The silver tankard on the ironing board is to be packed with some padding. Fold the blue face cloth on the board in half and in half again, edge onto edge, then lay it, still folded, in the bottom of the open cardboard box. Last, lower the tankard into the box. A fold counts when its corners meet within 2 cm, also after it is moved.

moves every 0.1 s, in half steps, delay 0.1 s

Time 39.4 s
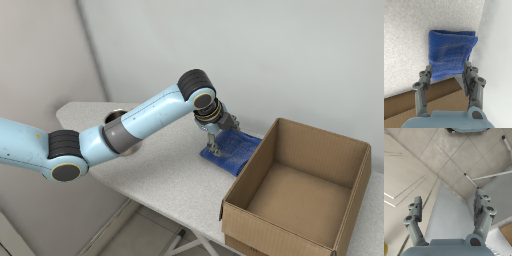C541 R512662259499600501478499597104e439632242 L509652412525593527554463576067e421621375

L524522581478500510460
L520522572480500508500
L514524552485500505500
L508528530
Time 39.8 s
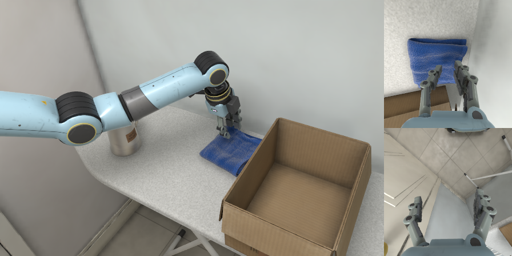C541 R512662259500600501478499597104e439632242 L513657427518597514556478580022e430603386

L505532517501500496500
L502534509504500493500
L501530504
L500518500503500496500
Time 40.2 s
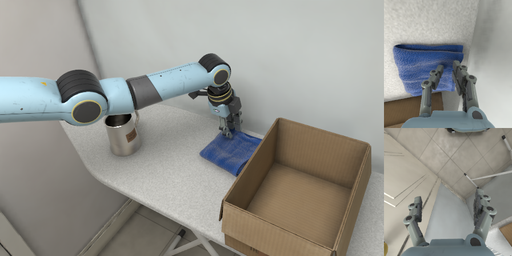C541 R512663259499600501478499597104e439632242 L514663432520597511556480581022e434596389

L500506498
hold
hold
hold
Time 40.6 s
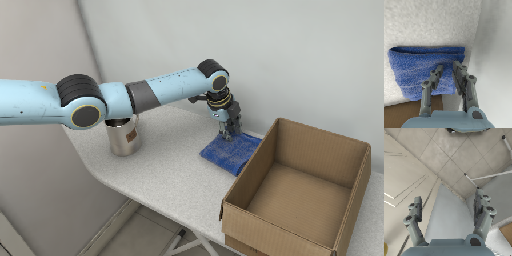C541 R512662259499600501478499597104e439632242 L514666432521597512555478580022e433597388

L500500500
L500504500
L500506500
L500508500
L500510500
L500510500
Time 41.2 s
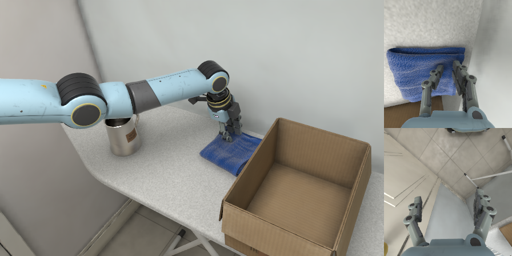C541 R512662259499600501478499597104e439632242 L515667432521597512555478580022e433596388

L500496500
hold
hold
hold
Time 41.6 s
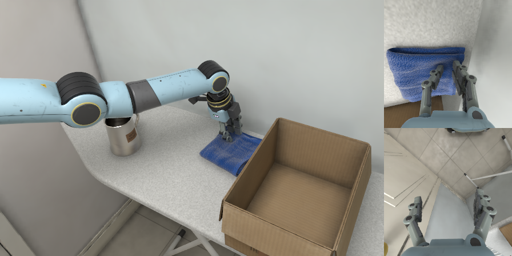C541 R512662259499600501478499597104e439632242 L515667432521597512555478580022e433596388

hold
hold
L495500505
L490500508
L488500510
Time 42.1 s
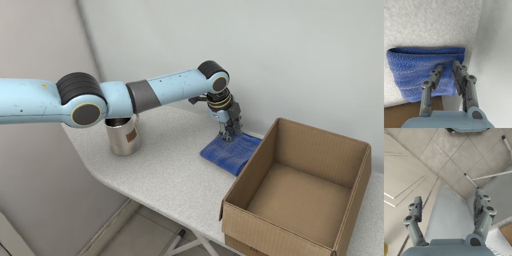C541 R512663259499600501478499597104e439632242 L514667432521597512555478580022e433597388

L488500510
L492502507
L497498504
L495478497
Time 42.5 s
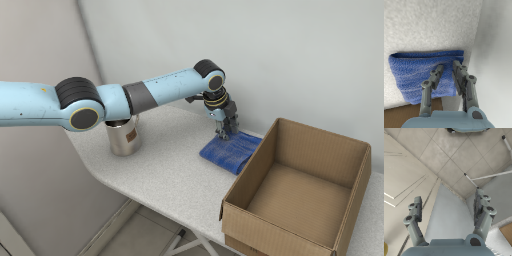C541 R512662259499600501478499597104e439632242 L512667434521597512555478580022e431600389

L490458488500500500540
L489446467504500501540
L489446447510500502540
L490466422514500503540
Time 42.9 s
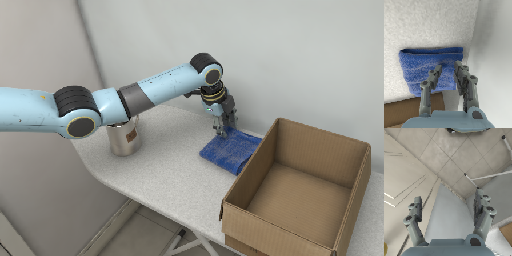C541 R512662259499600501478499597104e439632242 L511659431521597513555477580034e427606389

L490486410516500503540
L490502420514500503536
L494508441510500502500
L496510469
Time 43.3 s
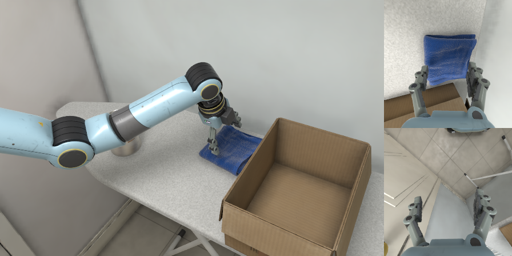C541 R512663259499600501478499597104e439632242 L509655415520595524556469577090e423618377

hold
L500500500500500500500
hold
L500498500500498500460
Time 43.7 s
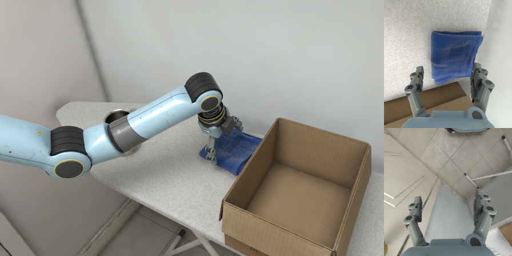C541 R512662259499600501478499597104e439632242 L508656411519595526556468576097e423620374

L500500502498492500460
L501500506494484499460
L499500512493474496461
L499500516493468496500
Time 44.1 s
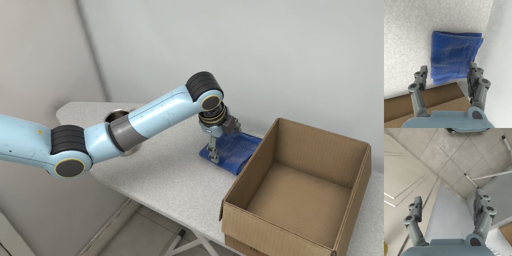C541 R512662259499600501478499597104e439632242 L508656412518595525551469580079e423619374

L501500516491466496500
L501498516491466496500
L499500516491464496500
L499500516491464496500
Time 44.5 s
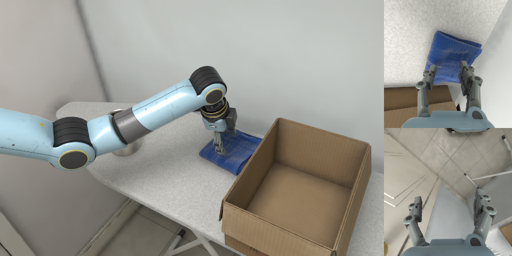C541 R512662259499600501478499597104e439632242 L508656415515596523529473592052e425616377

L499500516491464496500
L501500516491466496500
L501500516491466496500
L501502516491466496500
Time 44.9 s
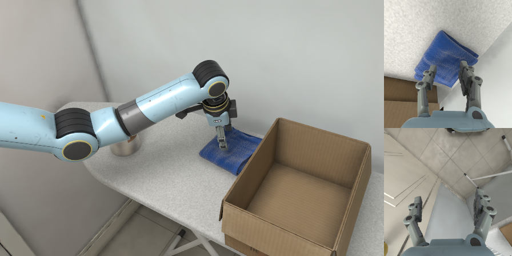C541 R512662259499600501478499597104e439632242 L508657419512597520503479598052e427612380

L501502516491464496500
L499504516489464496500
L499502516491464496500
L499506516491466496500
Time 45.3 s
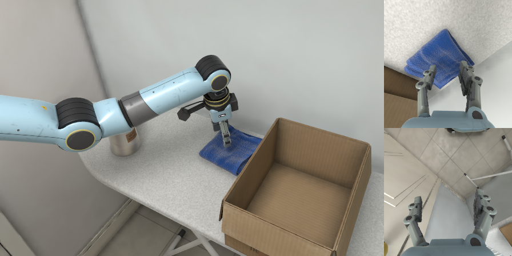C541 R512662259499600501478499597104e439632242 L508657422510598516477487596052e429607383

L501506516491466496500
L498506518491466496500
L499506516491464496500
L499506516491464496500
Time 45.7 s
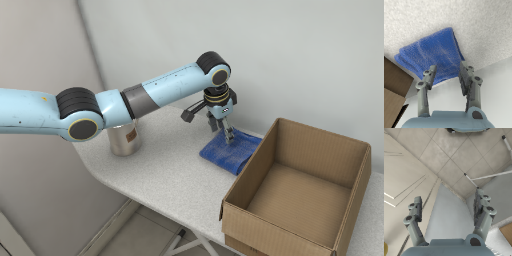C541 R512663259499600501478499597104e439632242 L508658426509599511452495588052e431603386

L501506515489466496500
L499506514491466496500
L500506510491468496500
L500508508493472496500
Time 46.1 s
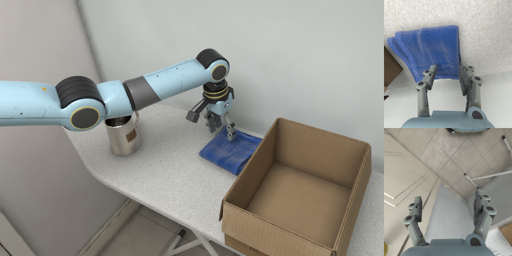C541 R512662259499600501478499597104e439632242 L508660429510599506431502572052e432598389

L500514508496482497500
L500520508499492496500
L499526506501496496500
L499528504503498496500
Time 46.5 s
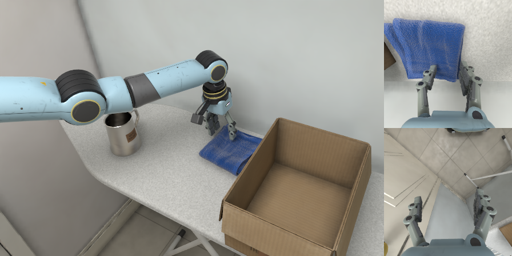C541 R512663259499600501478499597104e439632242 L508663431511599504422507562052e432596390

L500518502
hold
hold
hold
hold
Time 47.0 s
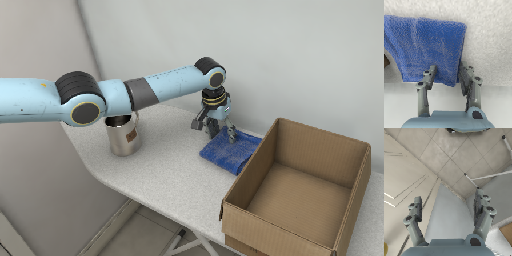C541 R512662259499600501478499597104e439632242 L508667431513599505421507561052e432597390

L500500500
L500504500
L500506500
L500506500
L498506498
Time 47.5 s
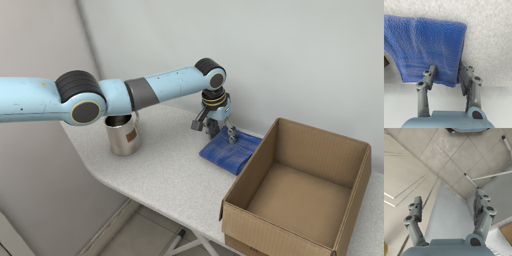C541 R512662259499600501478499597104e439632242 L508668431513599505421507561052e432596390

L498508498
L500498500
hold
L500500500
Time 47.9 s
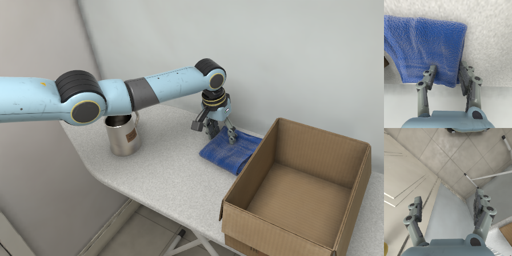C541 R512662259499600501478499597104e439632242 L508668431513599505421507561052e433596390

hold
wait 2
L503500496500500500490
L508500493500500500490
L510498492500500500490
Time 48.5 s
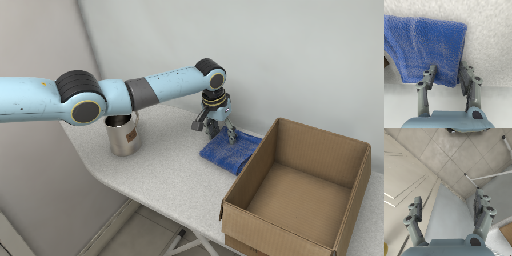C541 R512662259499600501478499597104e439632242 L508668431513599505421507561051e433596390

L510498492500500500490
L510498492500500500490
L510496492500500498490
L508496489500500500490
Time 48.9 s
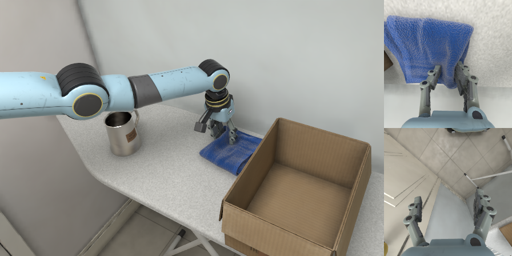C541 R512662259499600501478499597104e439632242 L510668429513599505421507561031e436590389

L506500491500502500490
L505498495500502500490
L500500498500500500492
L500498500500500500493
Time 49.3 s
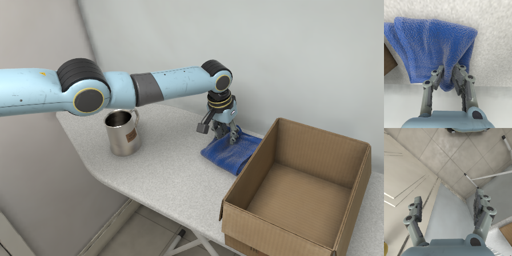C541 R512663259499600501478499597104e439632242 L512667428513599505422507562013e437588388

L500500500500500500495
L500500500500500500495
L500498500500500500495
hold
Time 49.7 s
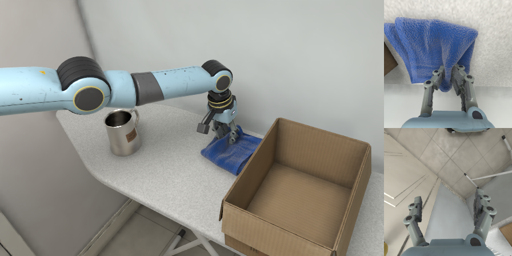C541 R512663259499600501478499597104e439632242 L512667427513599505421507561008e438587388

hold
hold
L500494502500498500500e494516501
L499488504500496500500e488528499
L495490505500494500500e485532501
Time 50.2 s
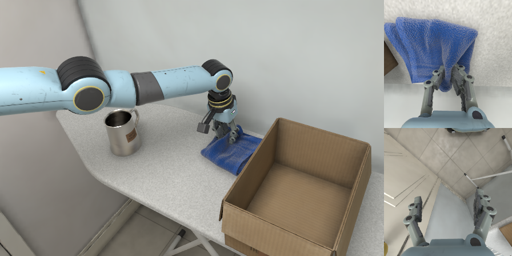C541 R512663259499600501478499597104e439632242 L512667428513599505421507561008e437588388

L491494502500492500500
L491502502500490500500
L493508503500492500500
hold
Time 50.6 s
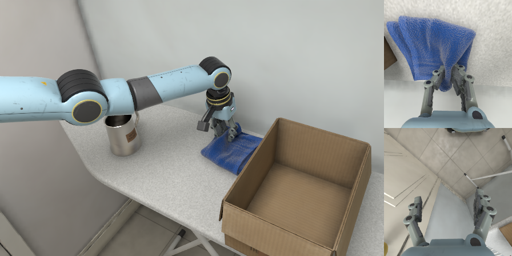C541 R512662259499600501478499597104e439632242 L511665428513599506418507556008e434595388

hold
hold
L504502499500504500500
L507504497500508500514
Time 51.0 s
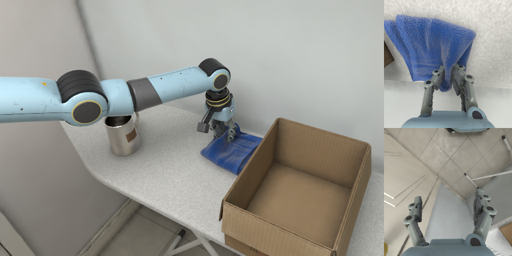C541 R512662259499600501478499597104e439632242 L511666429513599506417507555008e434595388

L500504502
L491502506500502500525
L486502509
L485502511500500500523
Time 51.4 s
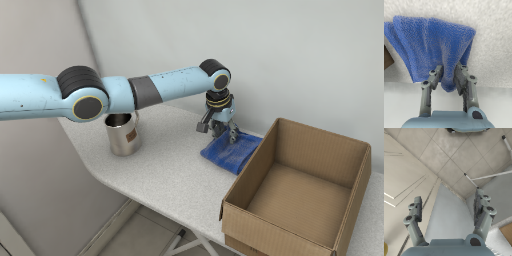C541 R512663259499600501478499597104e439632242 L510667429513599506419507558031e435594389

L483504511
L484504509500500500522
L486504509
L488504510
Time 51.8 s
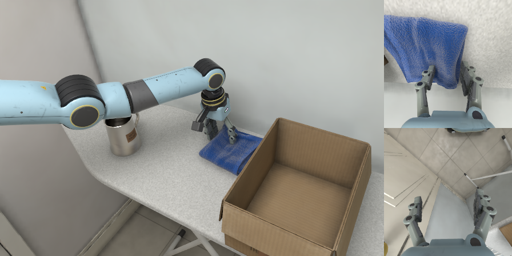C541 R512663259499600501478499597104e439632242 L507668431513599506419507558061e431599390

hold
hold
hold
L498478498
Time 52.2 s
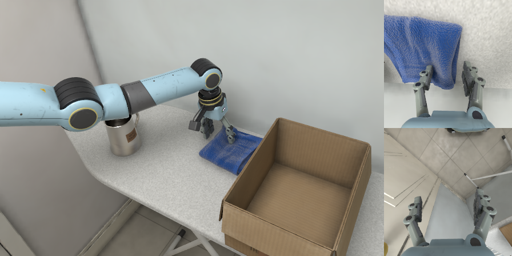C541 R512662259499600501478499597104e439632242 L506668432513599506419507558066e429601391

L499456496500498500503
L500452492498490498500
L501464488499480496500
L499474485497470495500
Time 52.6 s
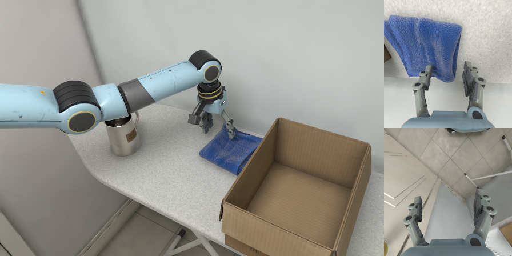C541 R512662259499600501478499597104e439632242 L506661432514599506417508556069e428603391

L499478484497464493500
L502482482497464493500
L500486480497464493500
L502490480498462491500
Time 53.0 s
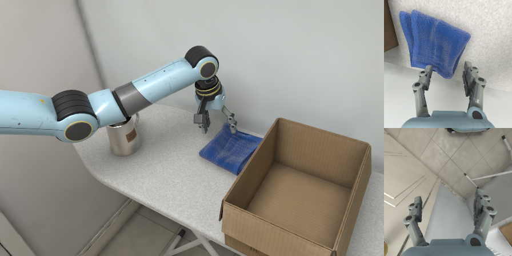C541 R512662259499600501478499597104e439632242 L506656428516598508407513534069e425608390

L500494482497462493500
L500496482497464493500
L500498482497464493500
L500500480497464493500
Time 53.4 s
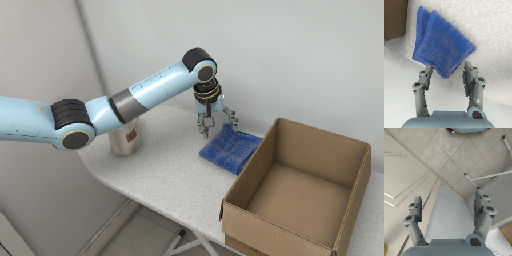C541 R512662259499600501478499597104e439632242 L506655424519598511402518507069e423612387

L502500480498464491500
L500500480498464491500
L500498482497462493500
L500500480497462493500
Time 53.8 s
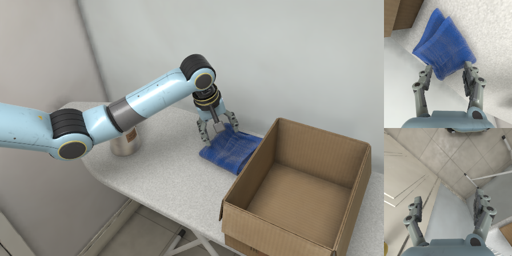C541 R512663259499600501478499597104e439632242 L506655420521596515405524480069e421616384

L502500480499464494500
L502502480499464494500
L502502480497464493500
L500504482498464491500
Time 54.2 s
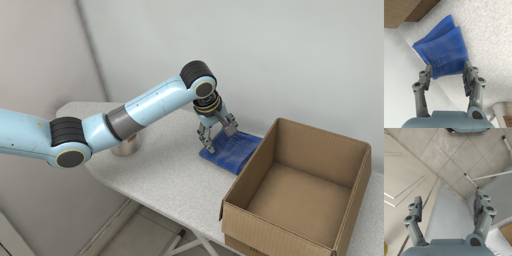C541 R512662259499600501478499597104e439632242 L507655416521596520415528455069e421619380

L500504482498464491500
L502504480497464493500
L502504482497466493500
L501504484499472496500
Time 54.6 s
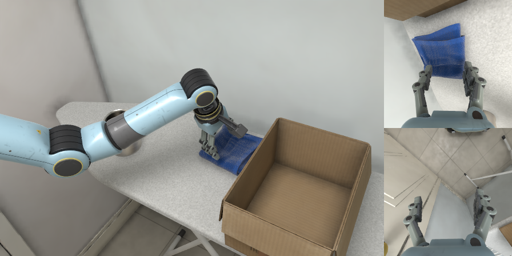C541 R512662259499600501478499597104e439632242 L507656412521595524432531434069e421621376

L500502490499480496500
L499500496500490498500
L498500498500496500500
hold
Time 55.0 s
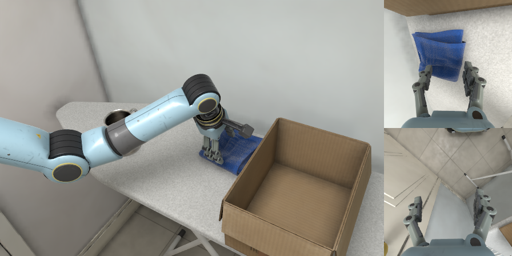C541 R512662259499600501478499597104e439632242 L507656409520594526444533424069e422621373

L500500500
L500504500500502500500
L498516502500504500500
L495530503500506500500
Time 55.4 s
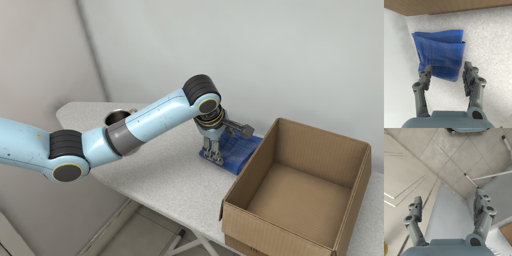C541 R512662259499600501478499597104e439632242 L507656409519595526444533424069e422621373

L495536503500506500500
L496532501500506500500
L498528502
L498526502
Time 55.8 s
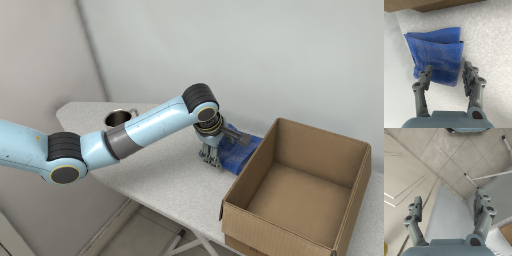C541 R512662259499600501478499597104e439632242 L506663410520595526441532426069e420623373

L498524500498502500500
L500520500
L500512500
hold
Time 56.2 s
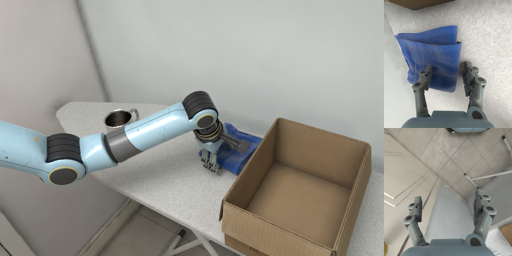C541 R512662259499600501478499597104e439632242 L506668410520595524440532427069e419624373

hold
L500504500500500498489
L503504505
L507504508500500498478
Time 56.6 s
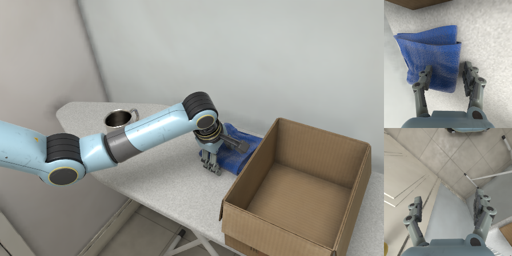C541 R512662259499600501478499597104e439632242 L506668410521595524440532427067e419624373

L508504510
L506500509500500500485
L506496509
L508494510502500498490
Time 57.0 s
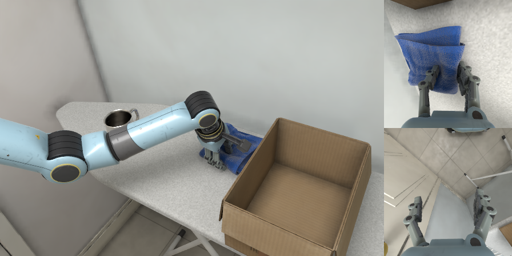C541 R512663259499600501478499597104e439632242 L507669412520595524440532426037e420623374

L508496510502500498490
L508498510500500500490
L508500510500500500490
L508500510500500500490
